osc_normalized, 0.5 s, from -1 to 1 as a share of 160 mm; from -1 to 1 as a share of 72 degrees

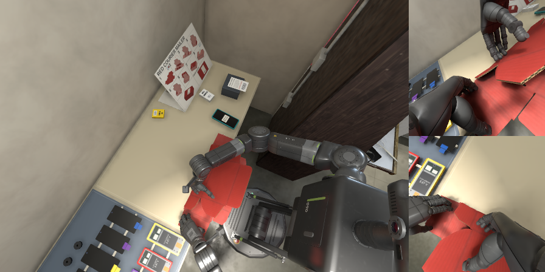R 430 43 945, -67 28 -69, 72 1 -69, 88, tips 15 -5 124, 21 98 126, 4 99 125, -11 92 122, -28 98 106. L 417 177 878, -3 -20 -98, -95 31 -4, 85, tips 16 5 124, 21 -93 126, 5 -96 125, -12 -98 121, -27 -96 106. Base. Camera 411 136 1873, 14 -36 -92, -91 -40 2

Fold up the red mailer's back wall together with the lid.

[-0.033, -0.002, -0.048, 0.000, 0.000, 0.000, -0.87, 0.000, 0.000, 0.000, 0.000, 0.000, 0.000, 0.000, 0.000, 0.000, -0.010, 0.040, -0.006, 0.000, 0.000, 0.000, 0.000, 0.000, 0.000, 0.000, 0.000, 0.000, -0.46, -0.001, 0.025, -0.001, 0.000, -0.012, 0.000, -0.001, -0.007, -0.004, 0.000, 0.000, 0.000, 0.000, 0.000, 0.000, 0.000, 0.000, 0.000]
